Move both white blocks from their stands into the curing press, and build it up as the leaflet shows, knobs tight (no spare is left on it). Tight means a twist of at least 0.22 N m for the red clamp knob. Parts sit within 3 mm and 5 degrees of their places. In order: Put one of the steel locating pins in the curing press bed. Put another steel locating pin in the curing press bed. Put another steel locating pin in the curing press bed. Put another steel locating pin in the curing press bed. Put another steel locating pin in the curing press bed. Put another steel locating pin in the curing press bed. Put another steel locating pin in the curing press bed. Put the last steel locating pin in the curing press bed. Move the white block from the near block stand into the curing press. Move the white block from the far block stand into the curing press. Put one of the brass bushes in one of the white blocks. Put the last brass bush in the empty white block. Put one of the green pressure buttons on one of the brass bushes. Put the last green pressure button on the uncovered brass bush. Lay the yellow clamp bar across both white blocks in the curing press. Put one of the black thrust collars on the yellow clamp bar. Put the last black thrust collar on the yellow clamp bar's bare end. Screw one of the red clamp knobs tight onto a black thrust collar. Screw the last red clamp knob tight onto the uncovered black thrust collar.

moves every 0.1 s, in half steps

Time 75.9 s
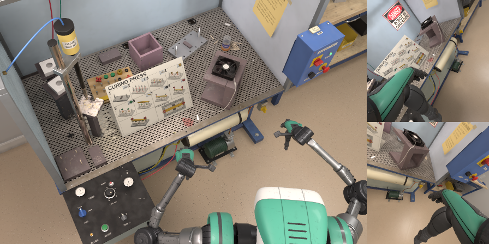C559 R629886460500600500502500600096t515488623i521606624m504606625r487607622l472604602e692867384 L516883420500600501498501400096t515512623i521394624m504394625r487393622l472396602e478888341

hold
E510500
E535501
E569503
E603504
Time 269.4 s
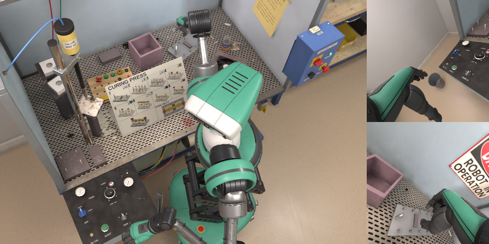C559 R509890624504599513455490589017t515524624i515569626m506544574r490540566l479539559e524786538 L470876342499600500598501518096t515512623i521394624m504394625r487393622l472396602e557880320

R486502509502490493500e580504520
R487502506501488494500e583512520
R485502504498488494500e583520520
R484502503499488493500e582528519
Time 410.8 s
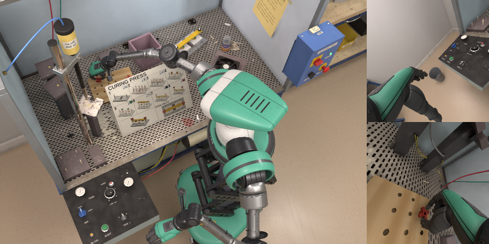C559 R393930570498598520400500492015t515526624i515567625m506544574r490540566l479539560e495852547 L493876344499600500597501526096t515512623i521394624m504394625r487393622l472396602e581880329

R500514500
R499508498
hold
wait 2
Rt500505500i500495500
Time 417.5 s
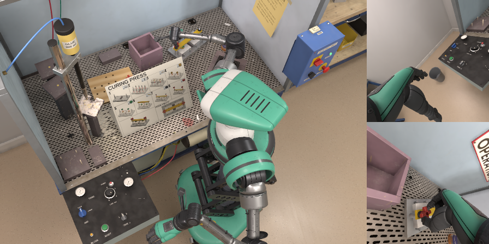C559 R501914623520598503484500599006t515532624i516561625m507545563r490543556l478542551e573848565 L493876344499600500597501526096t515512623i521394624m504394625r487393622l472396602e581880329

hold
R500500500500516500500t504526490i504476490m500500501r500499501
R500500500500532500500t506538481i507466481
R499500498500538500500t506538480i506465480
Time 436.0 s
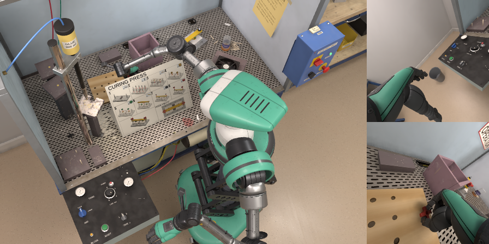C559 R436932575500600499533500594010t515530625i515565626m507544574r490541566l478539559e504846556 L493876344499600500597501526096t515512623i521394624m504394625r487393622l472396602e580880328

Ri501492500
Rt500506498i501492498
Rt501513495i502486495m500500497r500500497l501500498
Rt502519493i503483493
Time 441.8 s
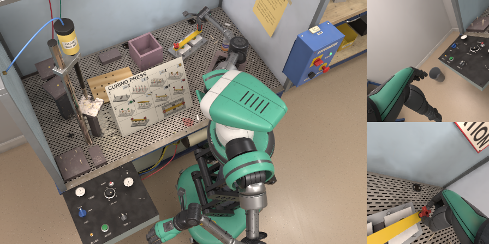C559 R535913660500600500507500600006t516533624i516561626m507545563r490543556l478542551e577853562 L493876344499600500597501526096t515512623i521394624m504394625r487393622l472396602e580880328

R500504500
hold
R500500500
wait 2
R499500498500538500500t503528488i504474488l501499501
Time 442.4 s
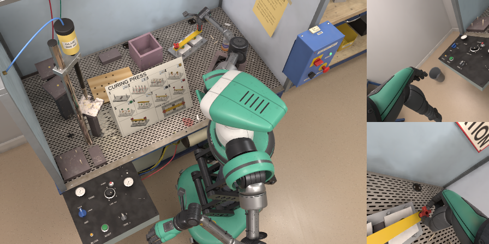C559 R535914660500600500507500600006t516533624i516561626m507545563r490543556l478542551e577853563 L493876344499600500597501526096t515512623i521394624m504394625r487393622l472396602e580880328

R497500500500576500500t505539480i507463479
R497500500500598500500t506539479i508462478
R497498500500594500500t505530487i506470486
R500498500500562500500t502511497i502490497
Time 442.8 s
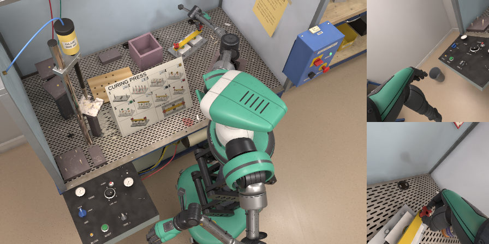C559 R535914660499600500560501580004t515534624i515561625m507545563r490543556l478541551e564852567 L493876344499600500597501526096t515512623i521394624m504394625r487393622l472396602e580880328

R502498499500526500500t500499500i501501500
R503498500500506500500t501499500i501502500
R504498502t500498500i500502500
R505498503t500498500i499502500
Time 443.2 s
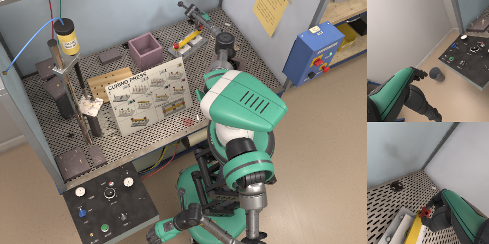C559 R535913660499600500569501572009t515530625i516563626m507545563r490543556l478541551e560852568 L493876344499600500597501526096t515512623i521394624m504394625r487393622l472396602e580880328

R502498506500498500500t500495500i499505500m500500502r500499501l500500501
R495500525500486500500t500489500i500510500m500499505r500500503l500500503
R487500544500474500500t500489499i500509500m500499504r500498505l500499503
R493500552500466500500t502491499m500499507r500499503l501498505
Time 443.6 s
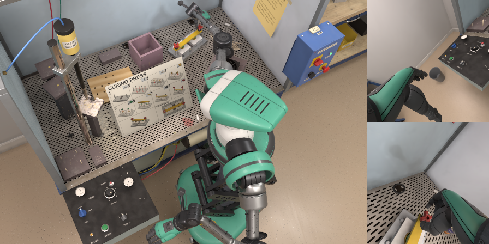C559 R535913665499600499562501578026t513518625i516572626m507544567r490542559l478541554e556852569 L493876344499600500597501526096t515512623i521394624m504394625r487393622l472396602e580880328

R511500548502464499500m499500506r501497504
R529502533502464499500m499500505r500498504l500500503
R538502515503464500500t502505500r500499503l500500502
R541502493501466502500t499507500i499500500r500500502l500500502
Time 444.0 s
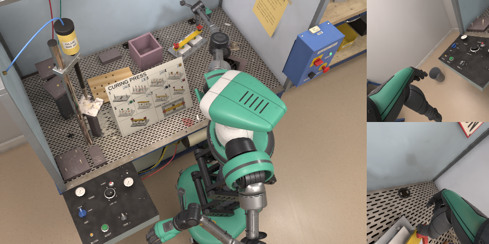C559 R537913672499600500541501591033t521511624i516575626m506544573r490539564l478539558e555853569 L493876344499600500597501526096t515512623i521394624m504394625r487393622l472396602e580880328

R538500474502468499500t494508500m500500501r500501501
R523500458502476499500t491504500r500501501
R503502451500484500500t489497501
R476500458t492495501r500500501
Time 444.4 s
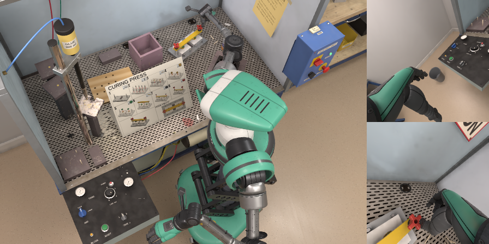C559 R542914665500600500525500597020t516524623i515575626m506543574r490540566l478539559e572853564 L493876344499600500597501526096t515512623i521394624m504394625r487393622l472396602e580880328

R459500472498496501500t495494501
R449500495500496500500t498495501
R454502517t501495501
R467502535500498500500t504497500
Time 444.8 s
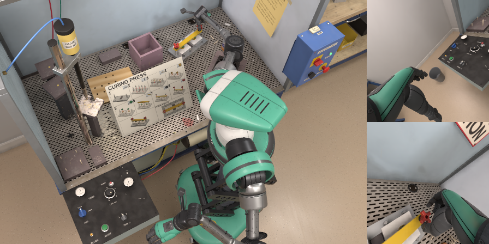C559 R534914663500600500522500598026t508518624i515575626m506543574r490540566l478539559e570853565 L493876344499600500597501526096t515512623i521394624m504394625r487393622l472396602e580880328

R486500545t506499500
R508500545500498500500t507502500
R528500537t506506500
R544500519500498500500t504508500
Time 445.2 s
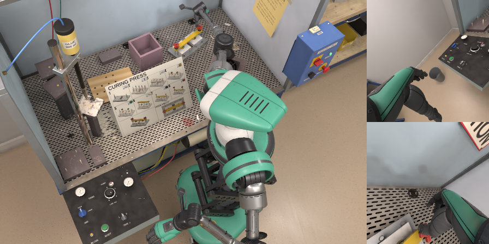C559 R532914671499600500521501598032t515512625i515575626m506543574r490540566l478539559e558853568 L493876344499600500597501526096t515512623i521394624m504394625r487393622l472396602e580880328

R548500499t500509499
R546500478502498499500t498507499
R534500462t495504499
R510500453500498500500t494499500
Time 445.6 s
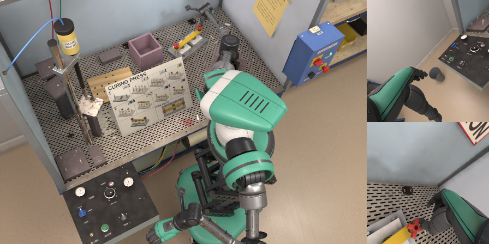C559 R540914670500600500520500598020t520524624i515575626m506543574r490540566l478539559e568853566 L493876344499600500597501526096t515512623i521394624m504394625r487393622l472396602e580880328

R486500455t495496501
R465502467500496500500t497494501
R453502484t499494501
R452500508t501494501
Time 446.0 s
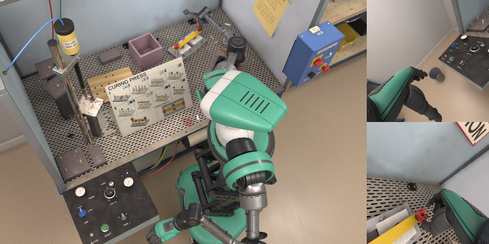C559 R538914662500600501518500598021t512523624i515575626m506543574r490540566l478539559e574853564 L493876344499600500597501526096t515512623i521394624m504394625r487393622l472396602e580880328

R460500527498498501500t502495501
R476500540t504497501
R497500547500498500500t505501500
R520500540502498499500t505504500
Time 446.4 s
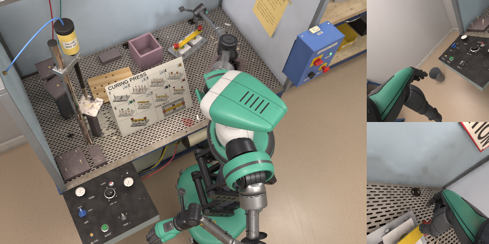C559 R531914669499600499516501599031t514513625i515575626m506543574r490540566l478539559e562853567 L493876344499600500597501526096t515512623i521394624m504394625r487393622l472396602e580880328

R537500529502498499500t503506499
R548500508t501507499
R548500489500498500500t497507499
R540500470t495504499
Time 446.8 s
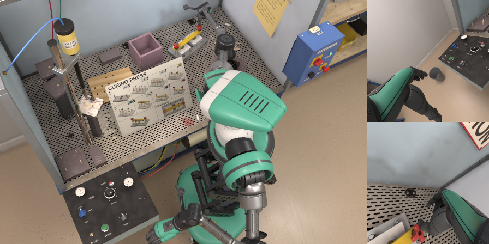C559 R538914671499600500515500599022t521522624i515575626m506543574r490540566l478539559e563854567 L493876344499600500597501526096t515512623i521394624m504394625r487393622l472396602e580880328

R523502455500498500500t494500500
R496500451500496500500t495497501
R474500459t496495501
R457500479t498494501
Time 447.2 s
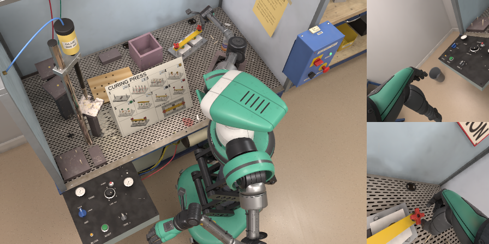C559 R539914663500600500513500599021t513523624i515575626m506543574r490540566l478539559e575853563 L493876344499600500597501526096t515512623i521394624m504394625r487393622l472396602e580880328

R451502497500498500500
R456502518t502495501
R467500535500498500500t504497500
R488500546500498500500t506500500
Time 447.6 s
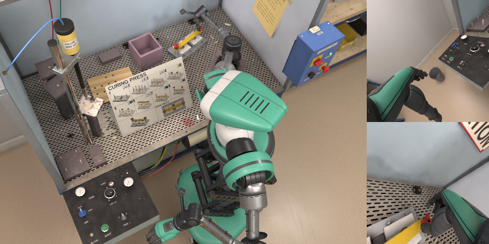C559 R532914664500600500512500599028t510516625i515575626m506543574r490540566l478539559e568853566 L493876344499600500597501526096t515512623i521394624m504394625r487393622l472396602e580880328

R507500546500498500500t506503500
R531500534500498500500t504506500
R544500519t502507500
R550500498502498499500t499507499
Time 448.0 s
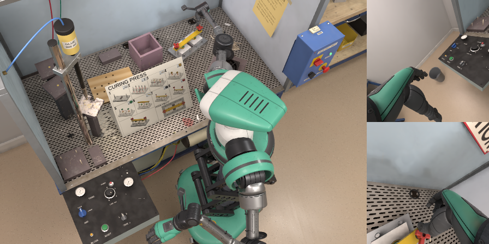C559 R534914672499600499510501599028t520516625i515575626m506543574r490540566l478539559e559854568 L493876344499600500597501526096t515512623i521394624m504394625r487393622l472396602e580880328

R545500479t496506499
R531500462500498500500
R510500453t494498500
R486500455500496500500t495495501
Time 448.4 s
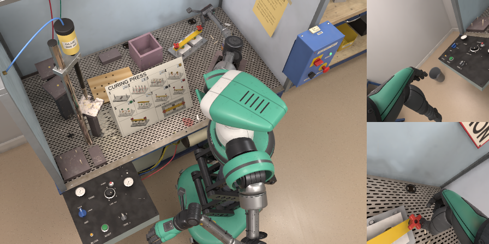C559 R541914666500600500510500600018t516526623i515575626m506543574r490540566l478539559e572854564 L493876344499600500597501526096t515512623i521394624m504394625r487393622l472396602e580880328

R466500465t497493501
R453500487t499493501
R452500508500498500500t502494501
R462502529
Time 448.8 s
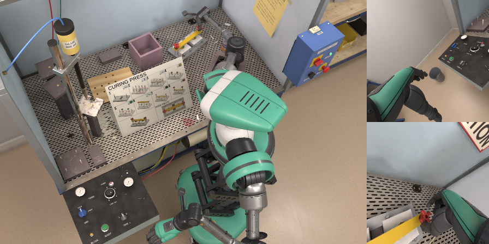C559 R533914663500600500508500600026t510518624i515575626m506543574r490540566l478539559e573854564 L493876344499600500597501526096t515512623i521394624m504394625r487393622l472396602e580880328

R474500537500494500500t505498500
R475500520500484500500t506502500
R476500496501470502500t507506500
R487500475501462502500t506510500
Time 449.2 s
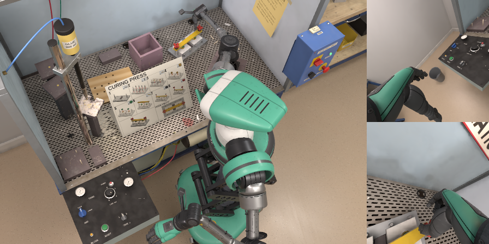C559 R528915667500600500500500600032t514512625i515575626m506543574r490540566l478539559e567854566 L493876344499600500597501526096t515512623i521394624m504394625r487393622l472396602e580880328

R508500465500460500500t501505500
R534498469500460500500t498502500
R549498478500462500500
R540498488500476503500
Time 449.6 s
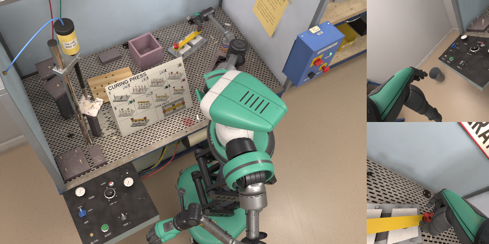C559 R533914660500600500469500595025t516519625i515575626m506543574r490540566l478539559e577856562 L493876344499600500597501526096t515512623i521394624m504394625r487393622l472396602e580880328

R517500496
R503500500500498500500
hold
hold
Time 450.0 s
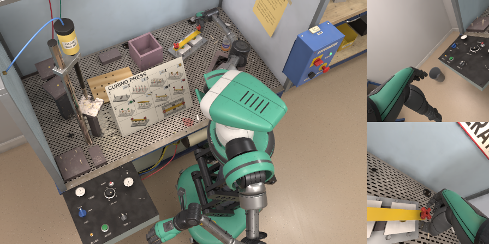C559 R535915660500600500465499594025t515519625i515575626m506543574r490540566l478539559e579857561 L493876344499600500597501526096t515512623i521394624m504394625r487393622l472396602e580880328

R500500500498488501500
R500500500498476501500
R500500500500470500500
R500498500500468500500
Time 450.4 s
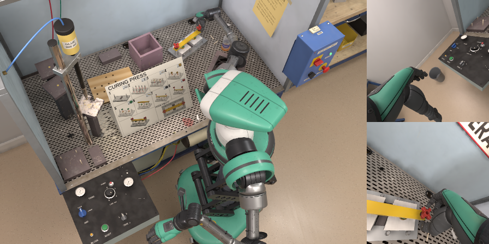C559 R535915660499600500453500588025t515519625i515575626m506543574r490540566l478539559e578858561 L493876344499600500597501526096t515512623i521394624m504394625r487393622l472396602e580880328

R500498500500468500500
R500500500500468500500t500503500i500496500
R500500500500470500500t500505500i500494500
R500500500500472500500t500505500i500494500
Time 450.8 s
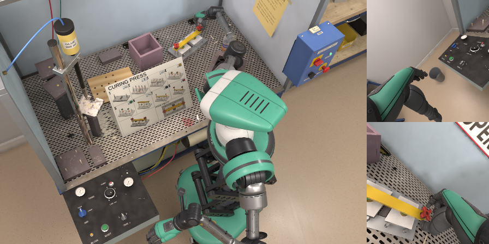C559 R535914660499600500435500576021t515521625i515572626m506543574r490540566l478539559e573860562 L493876344499600500597501526096t515512623i521394624m504394625r487393622l472396602e580880328

R500498500500480500500t500505500i500493500
R500498500500496500500t500505500i500493500
R501498502500528500500t500505500i500493500
R503500500500556500500t500505500i501493500
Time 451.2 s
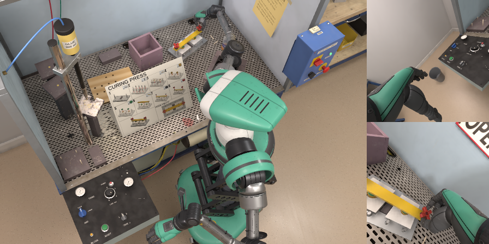C559 R535914660499600500434500575011t515527625i515564626m506543574r490540566l478539559e573859563 L493876344499600500597501526096t515512623i521394624m504394625r487393622l472396602e580880328

R502500499500570500500t500505500i501493500
R502500499502574499500t502515495i502484494m500500499r500500499l501500499
R500500500500574500500t506529488i505469485m500500497r500500497l501500497
R500500500500574500500t508539480i508459475
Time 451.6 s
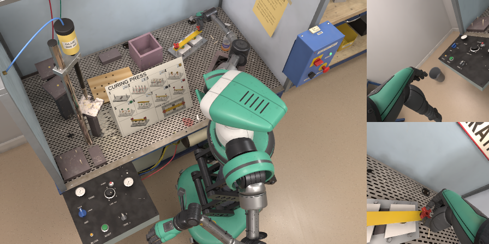C559 R535915660500600500477500597005t512532623i516561626m506544573r490540565l479539558e579855561 L493876344499600500597501526096t515512623i521394624m504394625r487393622l472396602e580880328

R499498498500574500500t510536482i508461477m500500497r500500497l501500497
R502498499500576500500t512536482m500500497r500500497
R502498499500576500500t514536482i507462478m500500497r500500497l500500498
R502498499499576498500t515536482m500500497r500500497l500500498
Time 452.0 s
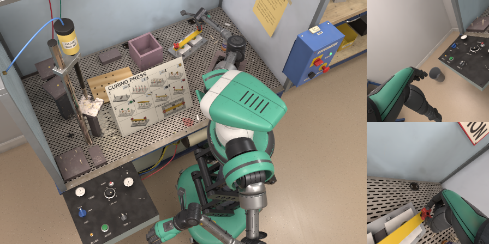C559 R534915660499600500521500598002t507534622i517559625m506544570r490540562l479539555e573852564 L493876344499600500597501526096t515512623i521394624m504394625r487393622l472396602e580880328

R502498499499576498500t517536482i507461478m500500497r500500497l500500498
R502496499499572498500
R502496499499548498500t521537481i507462477m500500497r500501498l500501498
R502496496497522500500t522538481i507461477
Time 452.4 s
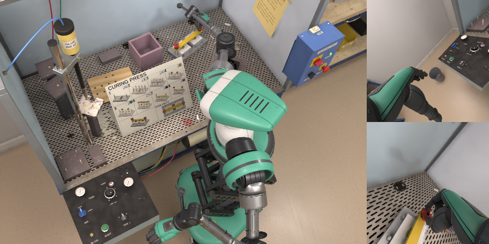C559 R534915661500600501566499576001t503535622i518557625m506544566r490540558l479540553e561852568 L493876344499600500597501526096t515512623i521394624m504394625r487393622l472396602e580880328

Rt524539480m500501497
R502496496r499501499l500501499
Rt525539479
hold
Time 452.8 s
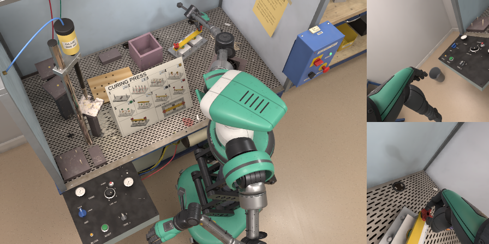C559 R534915661500600501567500575001t504535622i518558625m506545563r490541557l478541551e560852568 L493876344499600500597501526096t515512623i521394624m504394625r487393622l472396602e580880328

Rt515521493i502478491
Rt499500500i500499500r501500500
Rt500499500i500501500
Rt501499500i500502500
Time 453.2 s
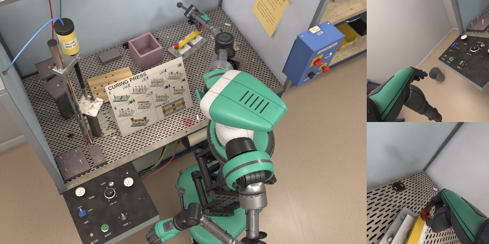C559 R534915661500600501567500574004t502533622i518560626m506545563r491541557l478541551e560852568 L493876344499600500597501526096t515512623i521394624m504394625r487393622l472396602e580880328

Rt502499499i500502499
Rt502498500
Rt506491501i498508499m500499504r499499504l500500502
Rt511484502i498516499m500500506l500499503
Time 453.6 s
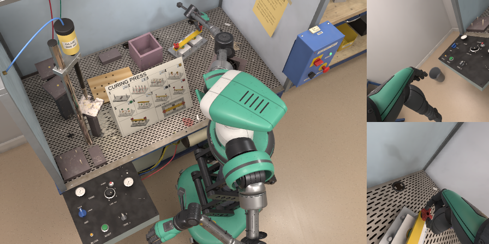C559 R534915661500600500567500574008t503530622i518562625m506544564r491541558l478541552e560852568 L493876344499600500597501526096t515512623i521394624m504394625r487393622l472396602e580880328

Rt513484502i496518499m500500506l500498506
Rt514488502i496515500m500500506r500500505
Rt505498501i497505500m500499505l500500503
Rt500504500i500497501m500499504r500501503l501500502
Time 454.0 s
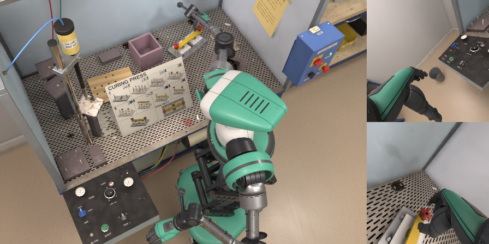C559 R535914660500600500568500574033t517514624i514580624m506544571r490540563l478539557e560852568 L493876344499600500597501526096t515512623i521394624m504394625r487393622l472396602e580880328

Rt497505500i501494501r500500502
Rm500500501
Rr500500501l500500501
hold
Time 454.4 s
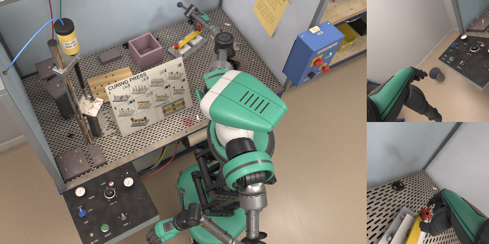C559 R534914660500600500568500574026t515519624i515575625m506543574r490540566l479539559e560852568 L493876344499600500597501526096t515512623i521394624m504394625r487393622l472396602e580880328

R500494500
R500484500t500501500
R499472498500496500500t500496500i500504500
R495462497500490500500
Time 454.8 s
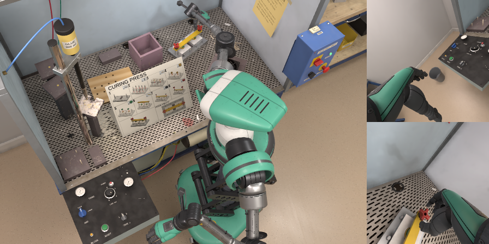C559 R534911660500600500566501575028t515517624i515577625m506543574r490540566l478539559e561850568 L493876344499600500597501526096t515512623i521394624m504394625r487393622l472396602e580880328

R489450493500480500500
R485440491500472500500
R483436488500468500500i500501500
R480436488500466500500
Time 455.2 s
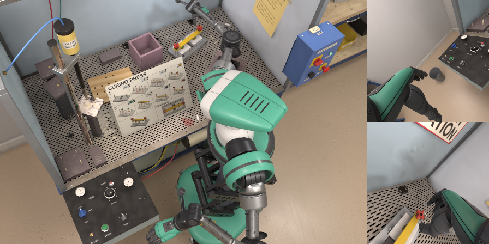C559 R531900659500600500553500585031t515515624i515579625m506543574r490540566l478539559e567847567 L493876344499600500597501526096t515512623i521394624m504394625r487393622l472396602e580880328

R481438490500466500500e531492490
R481440490500466500500
R481442490500466500500
R481442490500464500500
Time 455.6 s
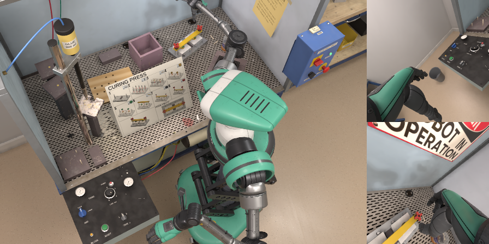C559 R528888656500600500531500595032t515515624i515579625m506543574r490540566l478539559e573844565 L493876344499600500597501526096t515512623i521394624m504394625r487393622l472396602e580880328

R480446488500464500500
R480452488500466500500
R485466491498474501500
R492482496
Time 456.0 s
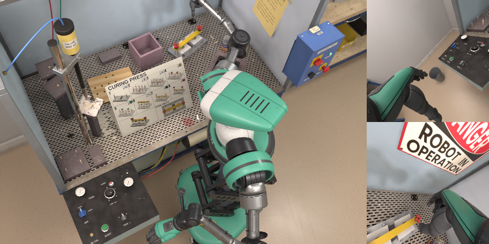C559 R524878654500600500508500600032t515515624i515579625m506543574r490540566l478539559e576842564 L493876344499600500597501526096t515512623i521394624m504394625r487393622l472396602e580880328

hold
R500500500500500500500
hold
hold
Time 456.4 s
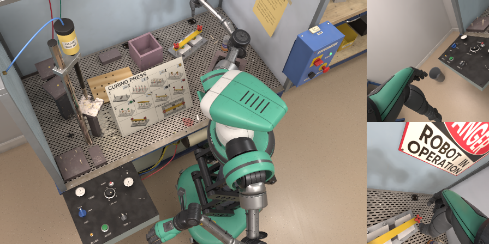C559 R524878654500600500507500600032t515515624i515579625m506543574r490540566l478539559e576842564 L493876344499600500597501526096t515512623i521394624m504394625r487393622l472396602e580880328

hold
hold
hold
hold
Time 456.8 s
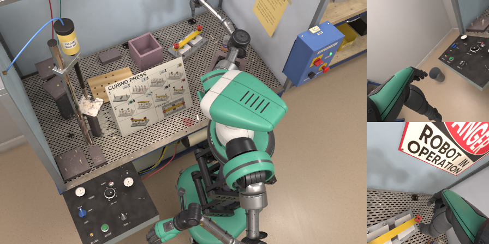C559 R524878654500600500507500600032t515515624i515579625m506543574r490540566l478539559e576842564 L493876344499600500597501526096t515512623i521394624m504394625r487393622l472396602e580880328

done
